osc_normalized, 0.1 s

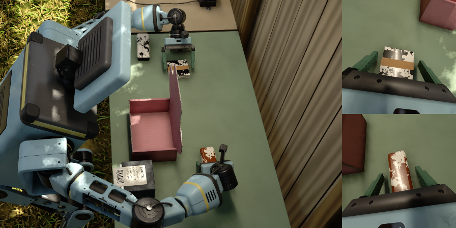R 624 -162 33, -2 68 -73, 100 4 1, 85. L 566 317 39, 0 -71 -71, -100 0 0, 110. Base. Camera 281 -982 1541, 12 57 -81, 99 -12 6

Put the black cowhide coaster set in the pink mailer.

[0.002, 0.021, -0.036, 0.000, 0.000, 0.000, -0.55, 0.001, 0.000, -0.034, 0.000, 0.000, 0.000, -1.00, 0.000, 0.000, 0.000]
